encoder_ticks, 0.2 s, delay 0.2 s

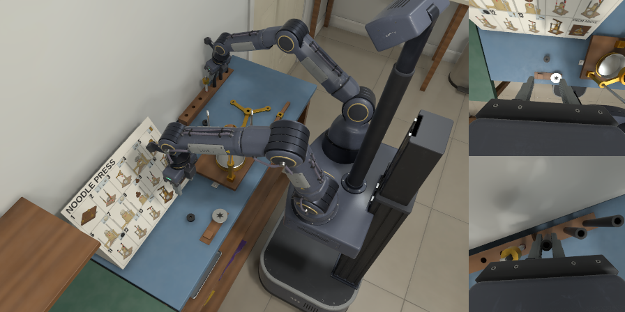R joints -9 59 -23 59 -7 43 16, 699 -251 874, 33 -9 -94, -26 -97 0, 17. L joints -2 13 -18 91 -16 71 -10, 431 363 1034, -1 0 -100, -1 -100 0, 51. Torso joints 498. Base. Camera -28 857 2077, 29 -51 -81, -87 -48 -1
1945,2718,1788,2724,1969,2539,2229,17,2020,2201,1847,3089,1862,2860,1931,51,498,0,0,2048

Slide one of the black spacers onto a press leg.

1942,2710,1788,2731,1969,2536,2229,0,2020,2201,1847,3089,1862,2860,1931,51,498,0,0,2048
